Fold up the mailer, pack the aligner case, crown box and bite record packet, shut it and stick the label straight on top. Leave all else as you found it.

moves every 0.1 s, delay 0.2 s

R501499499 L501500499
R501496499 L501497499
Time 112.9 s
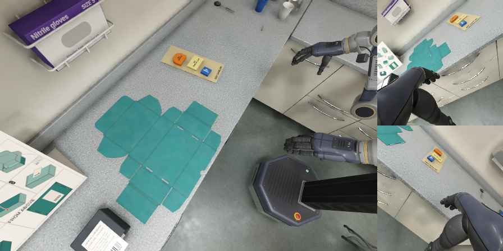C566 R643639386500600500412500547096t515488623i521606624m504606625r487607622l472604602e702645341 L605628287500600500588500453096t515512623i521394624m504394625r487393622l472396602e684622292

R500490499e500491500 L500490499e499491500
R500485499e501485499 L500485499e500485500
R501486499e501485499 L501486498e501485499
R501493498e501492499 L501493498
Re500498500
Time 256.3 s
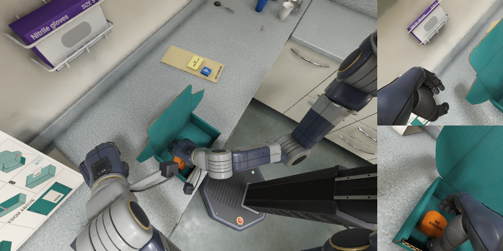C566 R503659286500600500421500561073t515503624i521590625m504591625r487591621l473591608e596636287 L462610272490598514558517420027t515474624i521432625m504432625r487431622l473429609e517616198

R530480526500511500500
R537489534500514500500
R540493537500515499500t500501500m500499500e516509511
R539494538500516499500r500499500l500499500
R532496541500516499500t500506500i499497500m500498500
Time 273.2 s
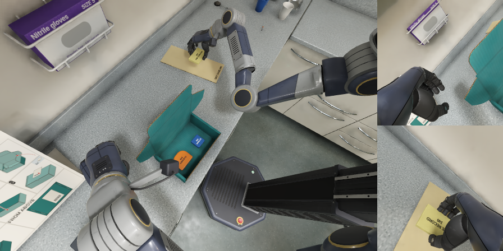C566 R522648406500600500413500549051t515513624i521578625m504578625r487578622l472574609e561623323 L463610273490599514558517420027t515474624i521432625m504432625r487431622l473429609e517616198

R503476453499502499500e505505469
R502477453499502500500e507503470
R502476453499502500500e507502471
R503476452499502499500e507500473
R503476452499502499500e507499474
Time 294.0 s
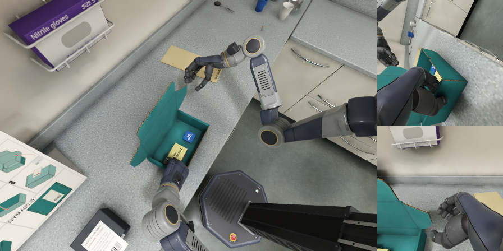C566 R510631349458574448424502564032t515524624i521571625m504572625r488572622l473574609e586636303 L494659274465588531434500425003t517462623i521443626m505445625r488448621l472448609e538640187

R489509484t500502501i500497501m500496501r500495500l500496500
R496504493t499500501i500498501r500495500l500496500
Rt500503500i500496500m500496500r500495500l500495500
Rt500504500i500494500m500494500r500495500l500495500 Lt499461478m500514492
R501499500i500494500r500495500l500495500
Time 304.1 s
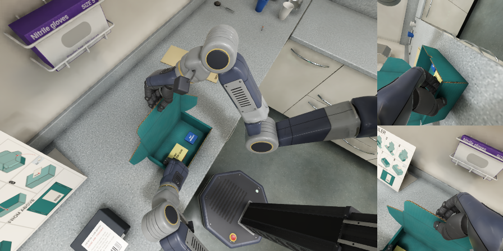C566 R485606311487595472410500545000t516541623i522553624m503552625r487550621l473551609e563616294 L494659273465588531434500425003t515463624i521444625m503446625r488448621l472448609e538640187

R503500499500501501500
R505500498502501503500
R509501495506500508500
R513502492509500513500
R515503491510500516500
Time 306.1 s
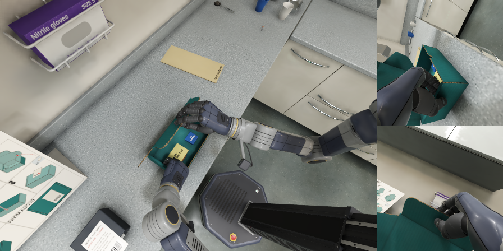C566 R502613301413546515456412518000t518548620i523560626m502556627r487554623l472554610e630646292 L494659274464588531434500425003t514463624i521445625m503446625r487448621l472448609e538640187

R502512504499500497500t499497500i500499499m500499498r500500499l500501499
R505509503498500497500t499498500i500500499m501500499r500501500l499502500
R505510503498500496500t499489501i499508499m501510499r501508499l500511500
R503512503497500495500t498493502i499503499m500505498r500508499l500510500
R502513503496501495500t498487502i499509499m500511497r501509498l500514499
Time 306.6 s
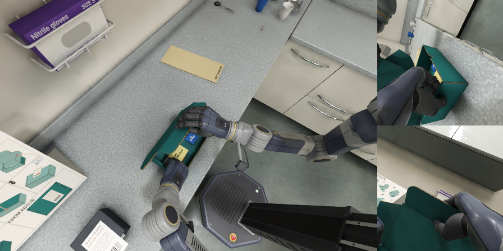C566 R503620301415550515452414516004t517542622i522563626m504559627r487556623l472556610e632646293 L494659274465588531434500425003t514463624i521445625m503446625r487448621l472448609e538640187

R501512503496501495500t499492502i499505500m499505498r501510499l501509498
R500514504495500495500t499489501i499508499m500508498r502513498l501512498
R499515504495500495500l501511498
R498516505495500495500t500492500i499506499m500505499r501510499l501512499
R497517506495500495500t500494500i500504500m500503499l501509499
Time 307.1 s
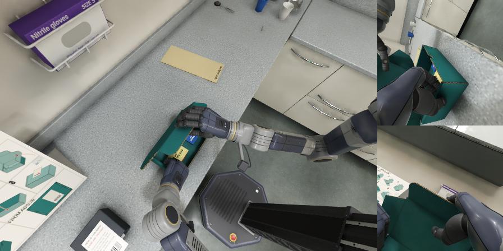C566 R504624301419558513445419519035t515527624i521578625m504576624r488574620l473575608e632646293 L494659274465588531434500425003t514463624i521444625m503446625r487448621l472448609e538640187

R496519506494500494500t500494500i500503500r500504501l501507499
R496520505494500494500i500499501m499497500l501506499
R496520505495499495500i500496501m499493501r499499501l500503500
R497519504t501500500i500498501m499497501r499502501l499500502
R505511499494499494500t501510499i500492501m500497501r499499501l498495503
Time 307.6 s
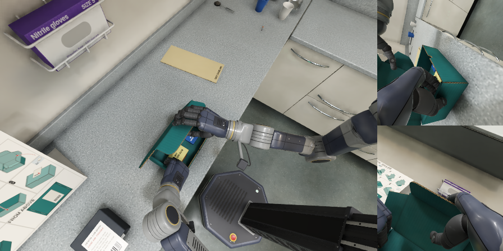C566 R504626302423563512441423523054t515518624i520588625m504587624r489585621l474588606e630646292 L494659274465588531434500424003t514463624i521444625m503446625r487448621l472448609e538640187

R516500492492499490500t502522495i500485500m501493500r500497500l499494502
R520484489491499489500t502524494i500482500m501491500
R520470488491499490500t499487501i500492500m500495500r500496500 L499499500500500501500
R517466488493498492500i500494500m500495500r500497500 L499501499
R512468491495498493500 Li498523488m502513493r502507497
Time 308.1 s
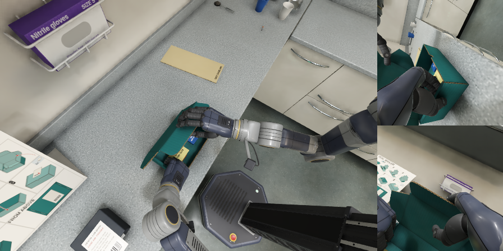C566 R510622299432573506431433529029t517539620i521582626m504582625r488584621l473583609e626646292 L494659274465588531434500425003t514464624i521445625m503446625r486447621l472448609e538640187

R506479496497499495500i501499500m500499500
R503491498t500497500
Lt502459477i498523487m499510495r501508496
R502499500
Ri500498499m500499500r500499500
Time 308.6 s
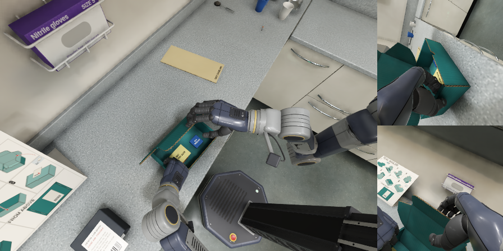C566 R514611296439579501425442532051t515514624i521580626m504580625r488581621l473582609e616646289 L494659274464588531434500425003t513464624i521446625m506446625r487446621l472448609e538640187

R494497504497503498500e481497493 Lm500512493r502507496
R483493510494507494500t500501500l499498500
R477491512492508491500t500504500i500498500r500494500l499494500
R477490514492509490500t501512499i499495500m500498500r500497500l500498500 Lt503459477m501513493
R478490514492509490500t502520497i499491499m500495499
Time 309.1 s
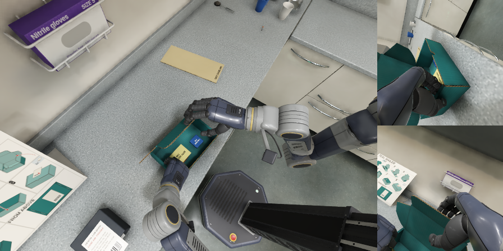C566 R510609299444583500424448540050t515514624i521578625m504579625r488580621l473581609e601643285 L494659274464588531434500425003t513464624i521446624m503446625r487445621l472448609e538640187

R479490513492509491500t500498500i500501500m500498500 Lm502514492
R485492510495507493500i500504501 Lm504515491r501506497
R493495506497504496500
R499497502
hold
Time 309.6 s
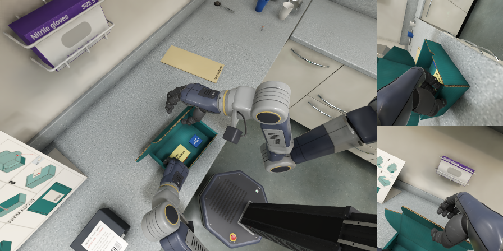C566 R499605304458591496424467556043t515519624i521576625m504577625r488577621l473580609e580633282 L494659274464588531434500425003t513464624i521446624m501446624r487446621l472448609e538640187

hold
hold
R501500500
Rt500502500i500498500m500499500r500499500l500497500
R503501499501500501500t501507500i500496500r500498500
R505503497502499503500t500501500i500499500l500498500
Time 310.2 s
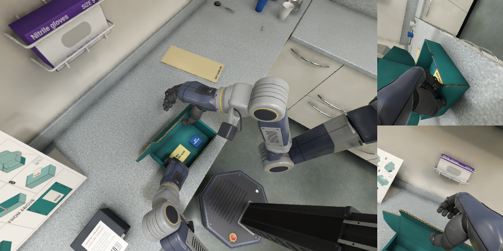C566 R498605305458591495424468557046t515516624i521577626m504577625r488577621l473579609e580632282 L494659274464588531434500425003t513464624i521446624m502446624r487446621l472448609e538640187

R506504496503499503500t500501500i500498500m500498500r500495500l500496500
R507504496503499503500t501515497i500491498m500495499r500494500l500494500
R507504496502499503500t500504500i500495500m500496500r500496500
R506504496502499503500t500503500i500496500m500496500r500496500
R504503497502500502500m500497501
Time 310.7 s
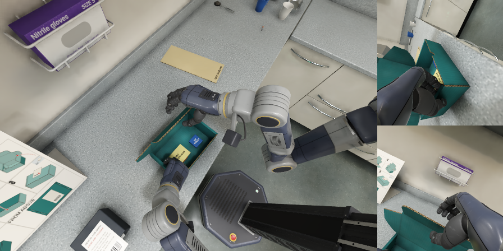C566 R500607303454589499425462554031t516526623i521570625m504573625r488571621l473573609e587637282 L494659274464588531434500425003t513464624i521446624m502446624r487446621l472448609e538640187

Rt500508499i500495499m500498500
R502499500t500498500i501500500
Rt500506499i500496499m500498499r500495500l500495500 Lt504459477m503515492
Rt500497501i500502501m500500501r500497500l500497500
Rt500502501i500497501m500496501r500496500l500495500 Lm502513493
